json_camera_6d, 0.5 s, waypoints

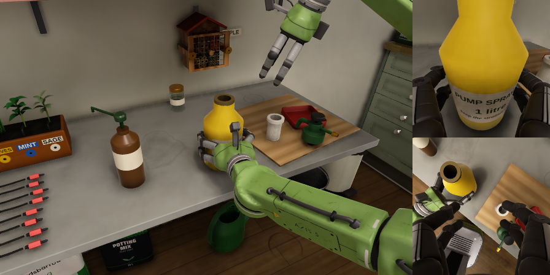R 163 -159 647, -32 70 64, 40 -51 76, 68, tips 18 -42 146, 18 42 147, -18 41 146, -18 -42 147. L 43 4 723, -19 -37 91, 98 -11 16, 91, tips 19 55 147, 18 -52 147, -18 -52 147, -18 54 147. Base. Camera 479, 0 -83 -56
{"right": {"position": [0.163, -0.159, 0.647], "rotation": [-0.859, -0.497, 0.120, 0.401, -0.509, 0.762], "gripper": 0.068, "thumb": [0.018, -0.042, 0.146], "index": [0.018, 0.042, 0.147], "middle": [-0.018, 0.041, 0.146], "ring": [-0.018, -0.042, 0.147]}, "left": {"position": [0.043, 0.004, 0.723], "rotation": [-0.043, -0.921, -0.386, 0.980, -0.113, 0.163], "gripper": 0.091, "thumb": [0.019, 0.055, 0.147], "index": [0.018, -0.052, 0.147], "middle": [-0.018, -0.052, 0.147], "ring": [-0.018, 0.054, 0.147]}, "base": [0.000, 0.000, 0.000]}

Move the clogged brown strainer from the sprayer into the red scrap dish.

{"right": {"position": [0.062, -0.139, 0.627], "rotation": [-0.832, -0.555, 0.010, 0.358, -0.523, 0.773], "gripper": 0.069, "thumb": [0.018, -0.042, 0.146], "index": [0.018, 0.042, 0.147], "middle": [-0.018, 0.042, 0.146], "ring": [-0.018, -0.042, 0.147]}, "left": {"position": [0.042, 0.005, 0.724], "rotation": [-0.045, -0.921, -0.387, 0.980, -0.115, 0.161], "gripper": 0.076, "thumb": [0.019, 0.022, 0.144], "index": [0.017, 0.004, 0.134], "middle": [-0.019, 0.004, 0.134], "ring": [-0.019, -0.004, 0.133]}, "base": [0.000, 0.000, 0.000]}
